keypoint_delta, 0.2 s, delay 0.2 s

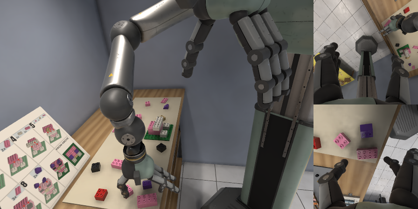R -97 488 362, 0 100 1, 100 0 9, 90, tips 0 -55 145, 23 98 133, 0 53 147, -23 102 129. L 92 103 263, 0 100 0, -61 0 79, 126, tips 0 76 145, 23 -74 147, 0 -74 147, -23 -74 147. Base. Camera 555, -5 46 88, 99 11 0

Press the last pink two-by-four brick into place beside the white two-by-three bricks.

R501503500505501501496501500t500502500i500504496m500499500r500500500 L500500500500501499500501499 B500500500
